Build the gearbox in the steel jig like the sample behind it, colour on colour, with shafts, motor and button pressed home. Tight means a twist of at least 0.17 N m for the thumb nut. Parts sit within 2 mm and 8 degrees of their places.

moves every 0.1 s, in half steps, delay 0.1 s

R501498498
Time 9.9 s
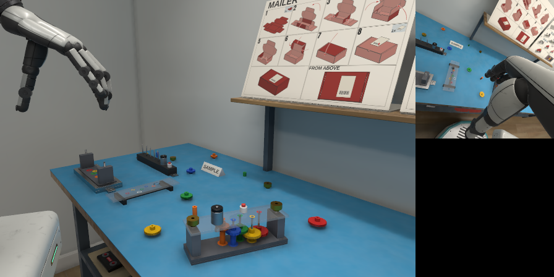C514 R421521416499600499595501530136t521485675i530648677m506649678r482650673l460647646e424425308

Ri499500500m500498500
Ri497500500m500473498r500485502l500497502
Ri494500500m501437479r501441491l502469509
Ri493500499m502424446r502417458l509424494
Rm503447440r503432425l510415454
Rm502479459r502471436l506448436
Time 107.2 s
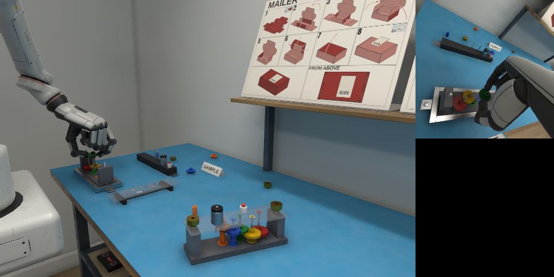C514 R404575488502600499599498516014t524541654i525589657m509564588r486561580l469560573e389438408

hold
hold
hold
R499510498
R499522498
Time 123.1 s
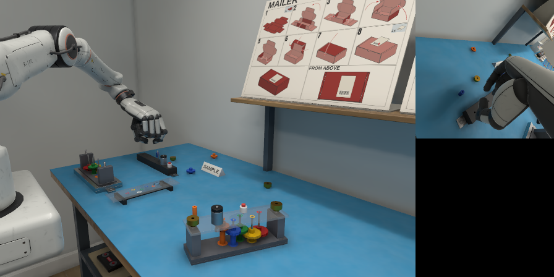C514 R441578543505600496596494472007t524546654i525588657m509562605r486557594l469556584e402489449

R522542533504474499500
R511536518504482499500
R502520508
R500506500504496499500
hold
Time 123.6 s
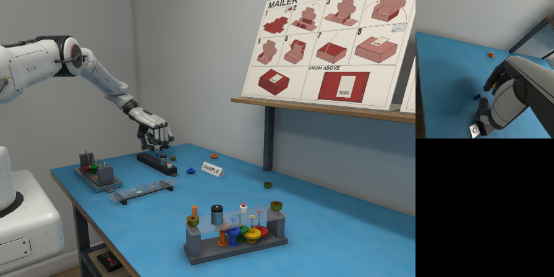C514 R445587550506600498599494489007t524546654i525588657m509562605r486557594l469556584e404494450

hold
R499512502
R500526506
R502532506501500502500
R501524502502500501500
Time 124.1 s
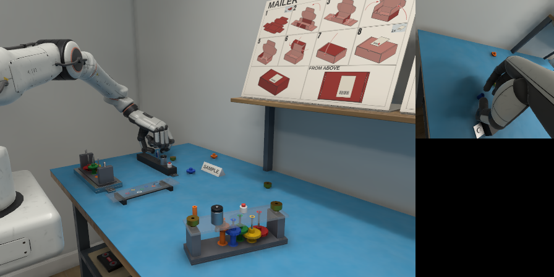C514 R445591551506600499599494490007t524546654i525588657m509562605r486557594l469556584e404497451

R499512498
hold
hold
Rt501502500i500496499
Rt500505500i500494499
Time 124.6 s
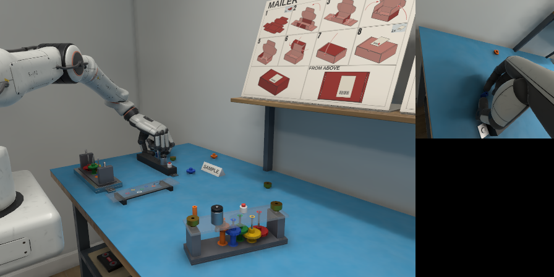C514 R445593551505600500599495490007t524546654i525588657m509562605r486557594l469556584e404499451

Rt500504500
Rt500503500i500495500
Rt500502500i500495500
Rt500503500
Rt500499499i500499499
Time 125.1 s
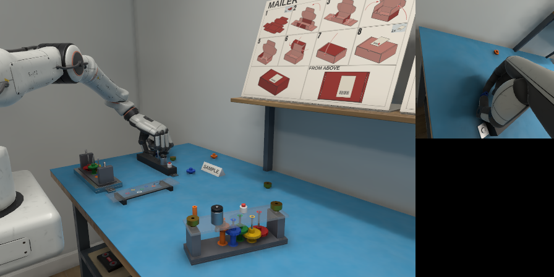C514 R445593551505600500599495490000t524551655i526581657m509561605r486557594l469556584e404499451

Rt501502499i501497498m500500498r500500498l501500498
Rt501504498i501495497m500500495r500500496l501501496
Rt501505498r500500496
R499494498t501506498i501495498m500500495r500500496l501501496
R498480494500494500500m500500496r500500496l501501497
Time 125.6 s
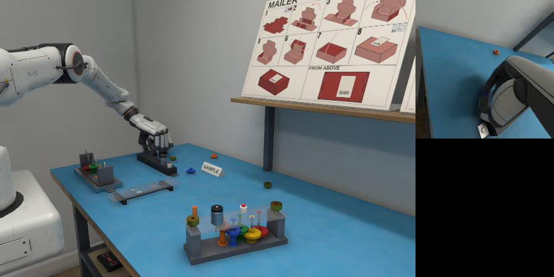C514 R445593551505600500599495490000t525551654i526580656m509562600r486557590l470557581e404499451

R495464489500486500500t500505498m500500496r500500496l501501497
R489456476500480500500i501494498m500500496r500501496l500501497
R483458463500476500500t500505498m500500496r500501496l500500497
R478460454500474500500m500500496r499501496l500501497
R472462448500470500500m500501496r499501496l500501497
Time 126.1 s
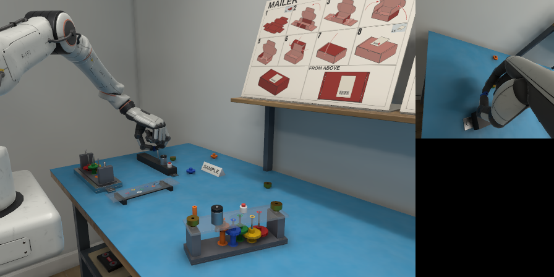C514 R442585546505600501600495506000t525552654i526580657m509562594r486558583l470558575e403481446

R468464440500466500500
R467466435500464500500m500502498r500502498
R467470430498464501500
R465474429498464501500
R465476429498464501500
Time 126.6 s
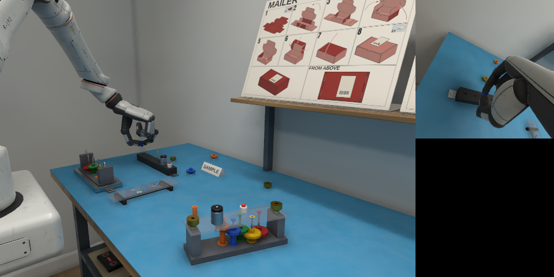C514 R434576530505600503592494538000t525552654i526579657m509564590r486560580l469559573e401454429

R465476429498464501500
R465478429498464501500
R465480429498466501500
R465480429499466502500
R465482431499464502500
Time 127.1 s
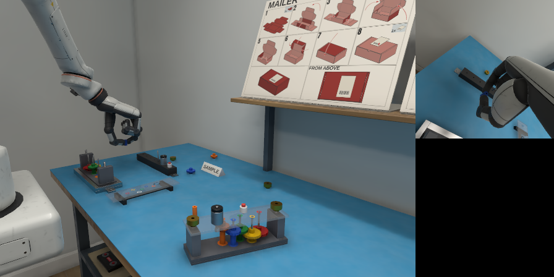C514 R424570512505600505574493567000t525552654i526579657m509564590r486560580l469559573e400438409

R465484429498464501500
R465488429498464501500
R465490431499464502500
R468496432499464502500
R472504439499468502500
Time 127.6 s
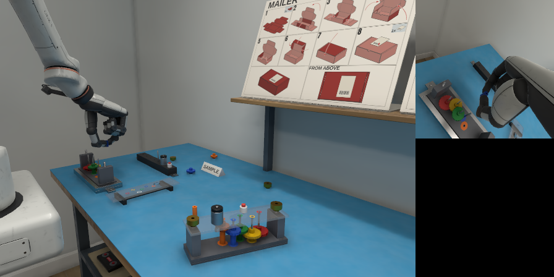C514 R414566493503600506547494588000t525552654i526579657m509564590r486560580l469559573e400429389

R483522463498480501500
R496532487
R502524499
R504506499501500502500
hold
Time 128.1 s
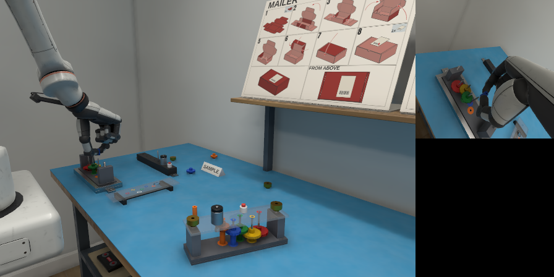C514 R411571486502600505536494593000t525552654i526579657m509564590r486560580l469559573e401428386

hold
R500506500504502501500
R496514501506500500500
R496514501506500500500
R498506501
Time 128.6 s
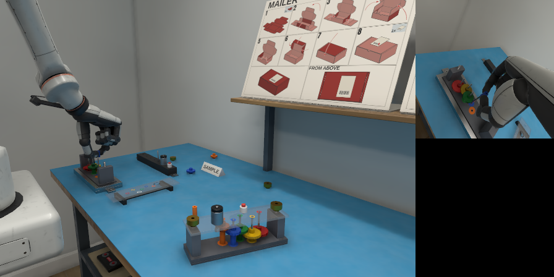C514 R410573487501600508536492593000t525552654i526579657m509564590r486560580l469559573e401429387

R499506498
R499506498
R502504499
hold
hold
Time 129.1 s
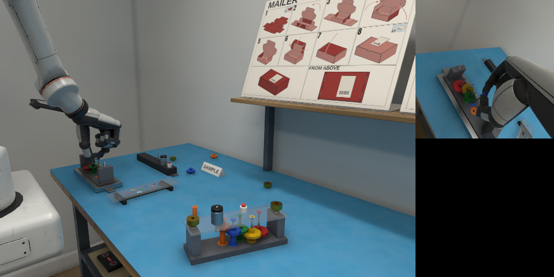C514 R410575487501600509537491593000t525552654i526579657m509564590r486560580l469559573e401429389

R499498498
R499500498
R501514498
R501530498
R501544498
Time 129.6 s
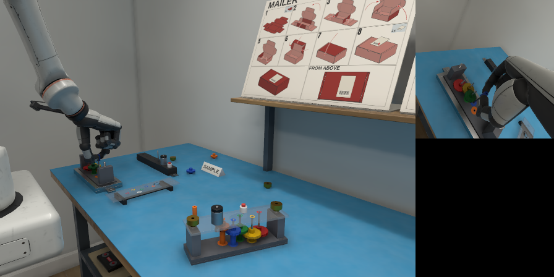C514 R410577487502600509537491593000t525552654i526579657m509564590r486560580l469559573e401430391

R501548498
R501542498
R499532498
R499516498
hold
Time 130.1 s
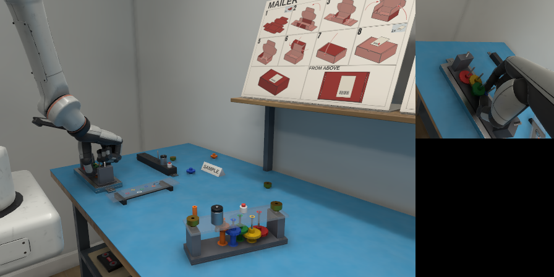C514 R410588487502600509537491593000t525552654i527579657m509564590r486560580l469559573e401434402

R501500498
hold
Rt500504499i500496498r500501499
R501498498t500501499i500499499
R501494498t500499500i500501500r500499500
R501480498t500499500r500499500
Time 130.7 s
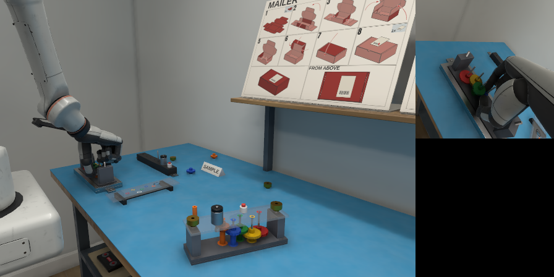C514 R410588486502600509537491593000t525551654i526580657m509564590r486560579l469559573e401434403

R502460499t500498500i500502500
R502434499t500497500i500502500
R501418498t500494500i499507500m500499502r500500502l500499502
R503420497t500489501i499511500m500499508r500497504l500498505
R508432498498504499500t499488501i498512499m500497510r500498508l500498504
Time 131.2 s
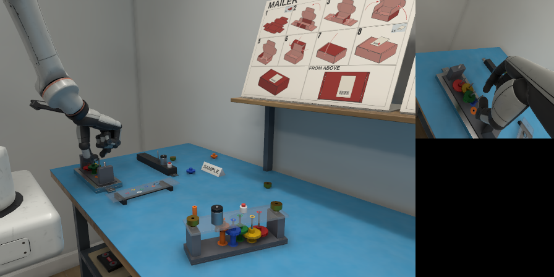C514 R411573487501600510537490592007t525546654i526586657m509563591r486559581l469558574e401429390

R522456504498516501500t499493500m500499510r500499505l502496505
R540478507498528501500i499504500m500500507r500500504l502497505
R555492509498534501500m500501505r500500503
R559500508498536501500r500500503
R559502508498536499500r499500503l500501502
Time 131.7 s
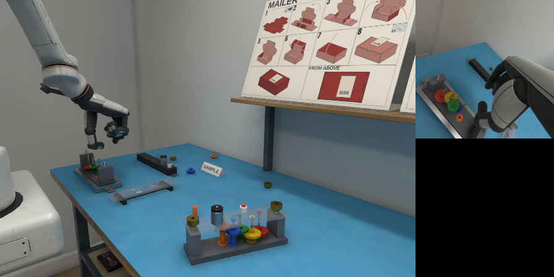C514 R420565489502600508555492583021t524537654i524596657m509562604r486557589l470554581e401427383

R557502509498536499500r499500503
R557502509499538498500r500500503l500501502
R559504508499538498500r500500502
R557506509499536498500
R557506509499536498500
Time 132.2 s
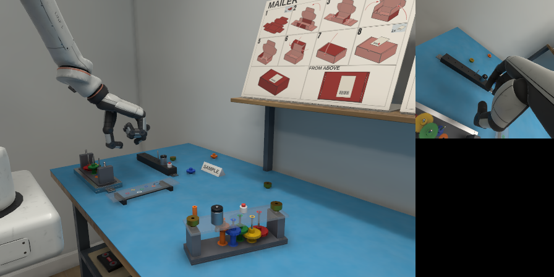C514 R435566491504600505580494560021t524537654i524596657m509562605r486557593l470555584e402430391

R557508509500536500500
R557508511500538500500
R557508511499538498500
R557510509499536498500
R554510507500536500500
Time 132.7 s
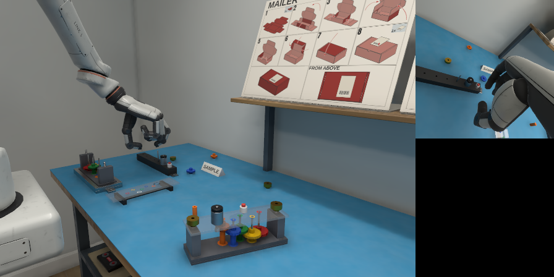C514 R450569494505600503596495529021t524537654i524596657m509562605r486557594l470555584e406435403

R555510509500536500500
R555512509499536498500
R557516509499536498500
R554516507500536500500
R552516508500536500500
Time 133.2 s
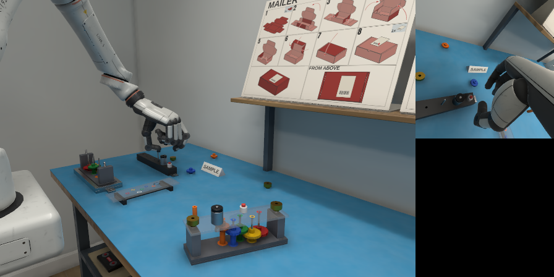C514 R465573497504600500600496495021t524537654i524596657m509562605r486557594l470555584e411442415

R552520508500536500500
R552524508500536500500
R548528507500536500500
R542534507500534500500
R530538502500530500500
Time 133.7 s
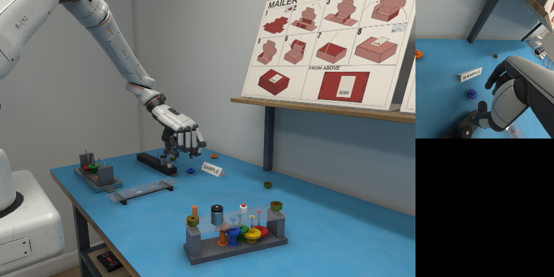C514 R479580500503600498592497462021t524537654i524596657m509562605r486557594l470555584e419455427

R518538499502524499500
R508524498502514499500
R502510499
R499498498
R499498496500500500500
